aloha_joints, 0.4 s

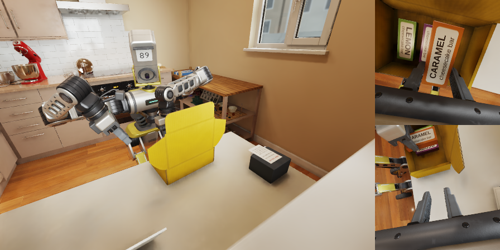R joints 114 55 -86 77 -56 101 -55, 469 -272 1014, 3 47 -88, 100 -5 1, 26. L joints 119 -2 -103 78 -64 85 74, 424 -71 909, 10 3 -99, -2 -100 -4, 47. Torso joints 240. Base. Camera 999 -370 1309, -74 49 -45, 57 82 -3
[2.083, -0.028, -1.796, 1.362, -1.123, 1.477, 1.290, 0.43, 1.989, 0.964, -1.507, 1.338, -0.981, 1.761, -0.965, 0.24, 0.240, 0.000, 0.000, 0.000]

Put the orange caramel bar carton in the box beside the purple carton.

[1.950, -0.153, -1.881, 1.301, -1.211, 1.347, 1.352, 0.35, 1.990, 0.966, -1.507, 1.340, -0.980, 1.761, -0.965, 0.24, 0.240, 0.000, 0.000, 0.000]
